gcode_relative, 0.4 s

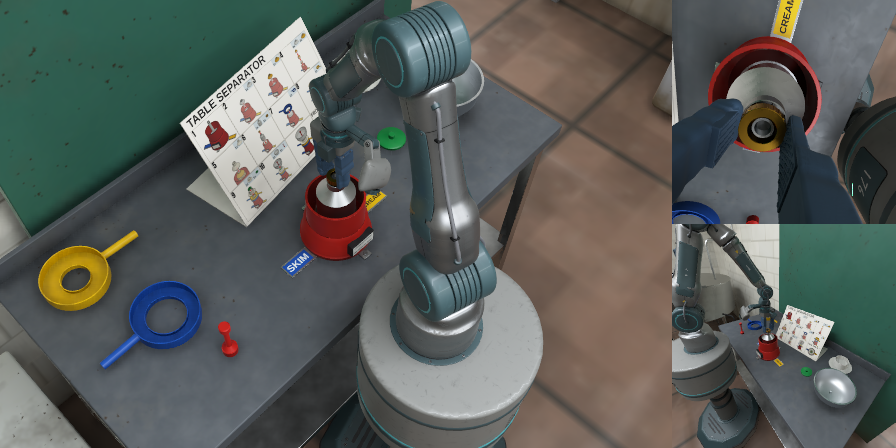R 346 -198 212, -6 1 -100, -96 26 6, 36. Base. Camera -122 645 1442, 28 -49 -82, -87 -49 0

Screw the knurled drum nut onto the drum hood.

G91 G1 X10.1 Y9.9 Z0.7 A0.2 B-0.1 C-49.5 S24.7
